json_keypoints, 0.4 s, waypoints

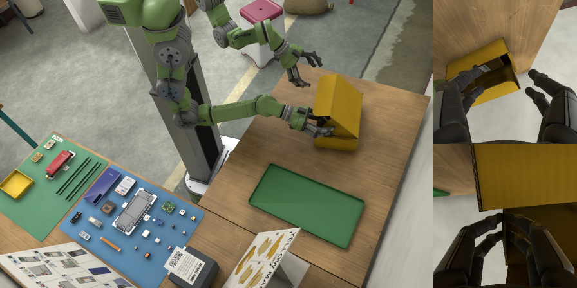R 574 -105 108, 97 0 -25, 1 100 7, 0, tips 18 -8 146, 18 5 146, -18 6 146, -18 -7 146. L 455 80 177, 67 6 -74, 24 92 30, 79, tips 18 47 146, 18 -48 147, -18 -47 147, -18 47 147. Base. Camera 636 -896 1128, -35 48 -80, 91 37 -17
{"right": {"points": [457.4, -105.8, 138.1, 573.5, -115.2, 107.7, 573.8, -95.2, 109.2], "thumb": [18.2, -8.3, 146.0], "index": [18.4, 4.9, 145.6], "middle": [-18.4, 6.1, 145.8], "ring": [-18.4, -7.1, 146.1]}, "left": {"points": [375.0, 72.3, 265.6, 467.3, 125.5, 191.4, 443.2, 33.8, 162.0], "thumb": [18.2, 47.5, 146.3], "index": [18.4, -47.8, 146.8], "middle": [-18.4, -47.3, 146.8], "ring": [-18.4, 47.0, 146.5]}, "base": [0.0, 0.0, 0.000]}

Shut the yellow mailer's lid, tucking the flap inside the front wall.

{"right": {"points": [458.6, -106.3, 137.1, 574.8, -115.6, 106.6, 575.0, -95.7, 108.2], "thumb": [18.3, 7.5, 138.1], "index": [18.4, -14.4, 135.4], "middle": [-18.4, -14.8, 134.5], "ring": [-18.4, 14.5, 134.6]}, "left": {"points": [461.8, 44.3, 341.7, 541.7, 80.9, 246.0, 476.2, 11.6, 216.8], "thumb": [18.3, 46.9, 146.2], "index": [18.4, -47.9, 146.9], "middle": [-18.4, -46.9, 146.6], "ring": [-18.4, 47.1, 146.5]}, "base": [-0.1, 0.0, 0.000]}
